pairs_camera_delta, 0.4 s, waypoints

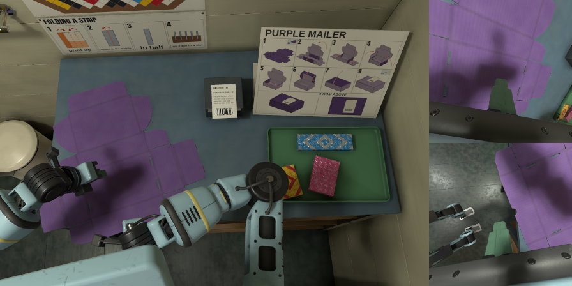R -220 262 971, -30 24 92, -16 -97 20, 0. L -324 90 1050, 34 -1 94, 85 -42 -31, 0. Base. Camera 1945, -1 -30 -95

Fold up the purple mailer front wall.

R: position x=+35 y=+2 z=+39 rotation rx=+10.1 ry=+11.2 rz=-12.4 grip=+1 | L: position x=+0 y=+0 z=+0 rotation rx=+0.9 ry=+0.0 rz=+0.3 | base forward=+0 left=+0 turn_left=+0.0
